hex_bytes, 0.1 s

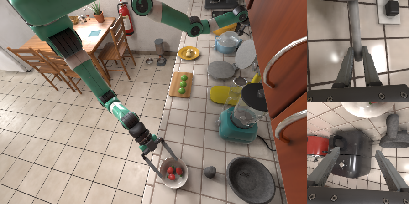R -32 635 111, 56 54 -63, 74 0 67, 80. L 612 526 806, 88 47 4, -5 0 100, 18. Base. Camera 823, -12 82 56, 99 14 0

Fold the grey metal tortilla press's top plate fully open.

800800800800800800000800800800800800800FFF800800800
